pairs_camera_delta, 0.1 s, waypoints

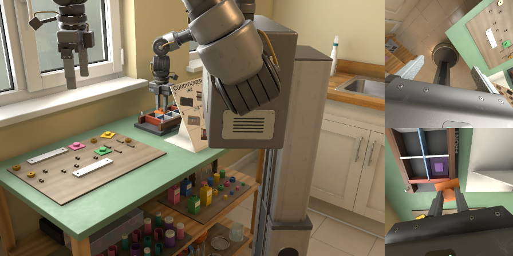R -141 -93 1693, -2 92 38, 88 20 -44, 26. L -286 -127 917, -2 92 38, -2 -38 92, 110. Base. Camera 693, 2 -92 -38

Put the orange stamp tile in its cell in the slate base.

R: position x=+8 y=-19 z=+29 rotation rx=+0.3 ry=+3.2 rz=+1.3 grip=-26 | L: position x=+0 y=+0 z=+1 | base forward=+0 left=+0 turn_left=+0.0
